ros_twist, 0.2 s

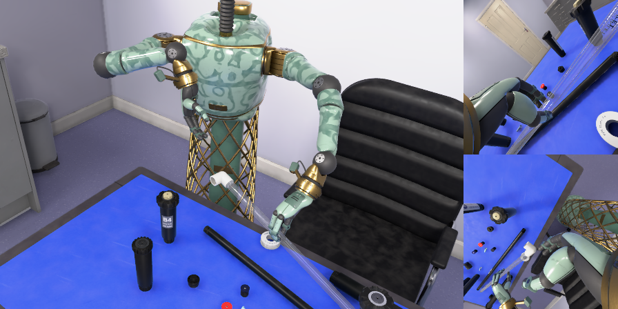R 392 15 279, 62 70 -36, -32 -19 -93, 60, tips 12 3 104, 18 75 106, 3 75 105. L 548 245 110, 13 -8 -99, -81 56 -15, 15, tips 13 -26 104, 19 -53 105, 4 -54 104. Camera 1330 227 848, -82 -12 -56, -18 98 6

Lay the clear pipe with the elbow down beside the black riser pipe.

right_twist: {linear: {x: 0.002, y: 0.002, z: -0.001}, angular: {x: 0.00, y: 0.00, z: 0.00}}
right_gripper: {position: 0.060}
right_thumb: {thumb_x: 0.000, thumb_y: 0.000, thumb_z: 0.000}
right_index: {index_x: 0.000, index_y: 0.000, index_z: 0.000}
right_middle: {middle_x: 0.000, middle_y: 0.000, middle_z: 0.000}
left_twist: {linear: {x: -0.022, y: -0.023, z: -0.120}, angular: {x: 0.51, y: 0.18, z: -0.16}}
left_gripper: {position: 0.000}
left_thumb: {thumb_x: 0.000, thumb_y: 0.000, thumb_z: 0.000}
left_index: {index_x: 0.000, index_y: 0.000, index_z: 0.000}
left_middle: {middle_x: 0.000, middle_y: 0.000, middle_z: 0.000}
